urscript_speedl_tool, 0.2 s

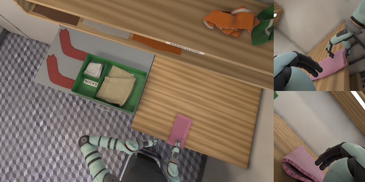R 294 1270 -140, 23 76 60, 27 -64 72, 40, tips 12 13 104, 18 66 105, 4 66 105. L 107 1196 -125, 37 93 7, -91 37 -17, 52, tips 12 -7 105, 18 -72 105, 3 -72 105. Base. Camera 2073, 0 98 21, 100 0 0

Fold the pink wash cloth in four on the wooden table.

speedl(in_tool([0.000, 0.010, -0.012, 0.00, 0.00, 0.00]), a=5) # right
rq_move(127) # right
set_thumb([0.000, 0.000, 0.000]) # right
set_index([0.000, 0.000, 0.000]) # right
set_middle([0.000, 0.000, 0.000]) # right
speedl(in_tool([0.000, 0.000, 0.000, 0.00, 0.00, 0.00]), a=5) # left
rq_move(89) # left
set_thumb([0.000, 0.000, 0.000]) # left
set_index([0.000, 0.000, 0.000]) # left
set_middle([0.000, 0.000, 0.000]) # left
set_base([0.000, 0.000, 0.00])
